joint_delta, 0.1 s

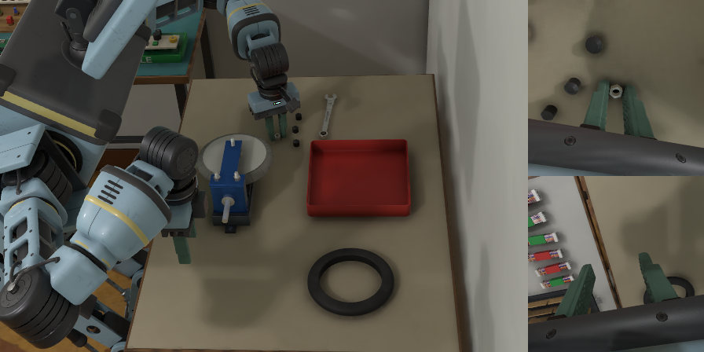R joints 140 75 -80 129 -68 109 -123, 357 -340 236, -1 0 -100, 0 100 0, 52. L joints 116 53 -96 118 -98 82 0, 451 237 13, 0 0 -100, -91 -41 0, 17. Torso joints 342. Base. Camera 679 -1379 1322, -12 74 -66, 99 9 -9

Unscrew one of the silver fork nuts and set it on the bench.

L500500500500500500500506 B500500500
